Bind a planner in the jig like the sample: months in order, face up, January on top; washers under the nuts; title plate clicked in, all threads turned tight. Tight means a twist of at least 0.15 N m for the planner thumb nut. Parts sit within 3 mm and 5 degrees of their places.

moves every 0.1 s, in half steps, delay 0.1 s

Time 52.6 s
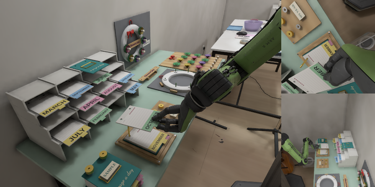C532 R511598365406528519528596496000t515541623i524552626m506553625r490543556e588577409

R503502501500500500500
hold
hold
R503510501496504501500
R510526501484512501500
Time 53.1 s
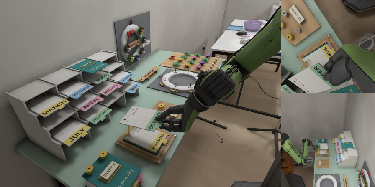C532 R511599365406529519528596494000t515541623i524552626m506553625r490543556e589577410

R510532501484512501500
R506528501
R500528500496502498500
R500536500498500497500
R500546500498500497500
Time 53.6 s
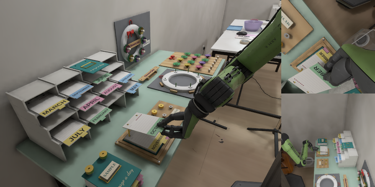C532 R512608365408531522528595484000t515541623i524552626m506553625r490543556e593578410

R500552500497500495500
R500540500
hold
R499504498t511550460m497471477
R499502498
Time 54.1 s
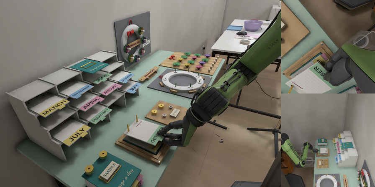C532 R513616365408534522531594483000t515541623i524552626m506553625r490543556e595579409

Rt511550462i491469481m497472479
R499502498500500500500t504527487i495484493m499485491
Rt500499500i501500500m501500500
R499500498t500498500i499501500m501501500
Rt501498500i498503500m502502500
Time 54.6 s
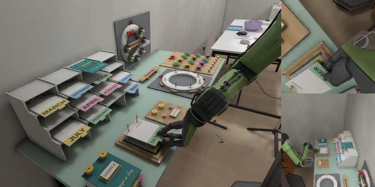C532 R513616365408534522531594483000t514539623i526553626m506555626r490543556e595580409

Rt501497499i499503499m500503499
Rt501493500i500510499m500507499r500499503
Rt500492501i499510499r500499505
Rt500495502i499506500r500499505
Ri499501500m500506501r500499505
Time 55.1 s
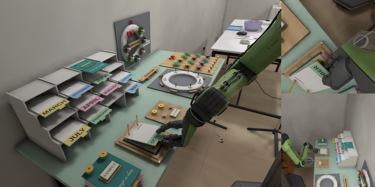C532 R513616365408534522531594483015t515531624i524564625m506559624r490542560e595580409

Rm500506502r500499504
R508504494499500498500t500501500m500507502r500498504
R524508486497498495500m500508503
R537508480497496492500r500499502
R542500477497496492500m500501501
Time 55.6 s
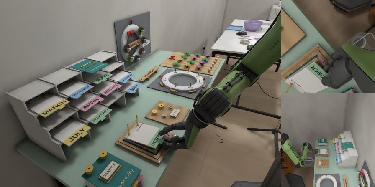C532 R517617362409537520534592481018t515531624i524563625m506566626r490540565e598581407

R529472483m500497499
R507432496502502503500m500496499
R460424505508506509500
R410444512513512508500
R381456517516514506500
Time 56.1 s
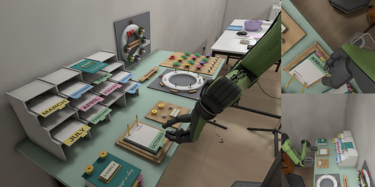C532 R508602362409533527530594486016t515532624i524563625m506562625r490540566e590580404

R376456520517516503500
R381452524514518503500
R386448531511520502500
R386450538509522499500
R386458545507522496500
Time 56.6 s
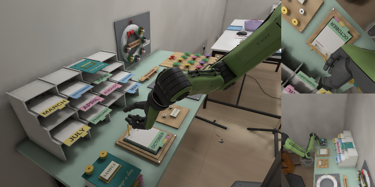C532 R476589371416529546528596491016t515532624i524563625m506562625r490540566e564572391

R387462554503524491500
R395466563499524488500
R406480565499518491500
R416502561497506495500
R428510550496500498500
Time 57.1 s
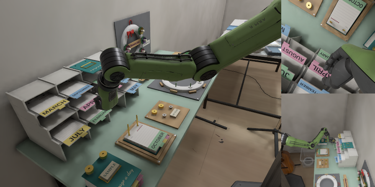C532 R452584387427535558534593486016t515532624i524563625m506562625r490540566e544553381

R440508540494496499500
R455502530496496501500
R467500522497496502500
R480502513497496502500
R491502504
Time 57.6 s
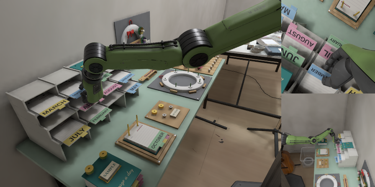C532 R440585395425538555534593483016t515532624i524563625m506562625r490540566e537542378

R497500499
hold
Rt500501500m500499500
Rt500505500i500496500m500495500
hold
Rt500505500i500495500m500495500
Rt500505500i500495500m500495500
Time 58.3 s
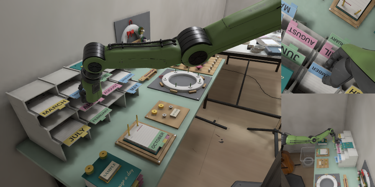C532 R440585395425537555534593483007t515536624i524559625m506558625r490540566e536541378

Rt500505500i500495500m500495500
Rt500500499i500495500m500495500
Rt500502499i500499499m500499499
Rt503527488i497488495m499488493r500500498
Rt507548470i495479488m498479485r500500497
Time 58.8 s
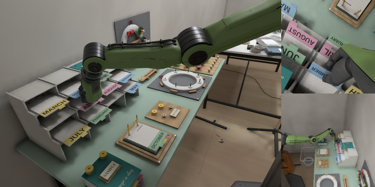C532 R440585395425537555534593483002t515537624i524555625m506554626r490540566e536541378

Rt511555456i493471483m497472480
R507486496503500501500t510552457i494471482m497472479r500500497
R517466489507500503500r500500497
R537462476508500504500t510550459i493470482m497471479
R564478462509500506500r500501497
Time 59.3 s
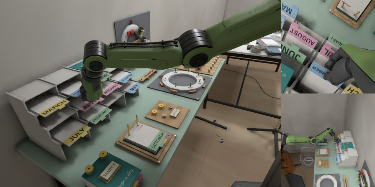C532 R442581393424535556532594486000t515542623i523554625m506553625r490540561e540547381

R587486450509500506500
R603480441
R610490438501500504500t510551458i493471482r500501497
R610518438495498503500
R609540444491498501500
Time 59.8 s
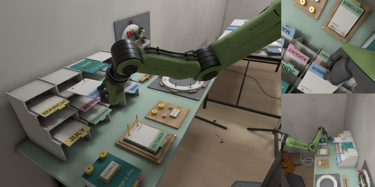C532 R468577378422529556528595490000t515542623i524554625m506553625r490541558e554564388

R612552452488500501500r500501499
R615554459486500500500
R618550467484502498500
R611540476486502497500
R594530483488502496500
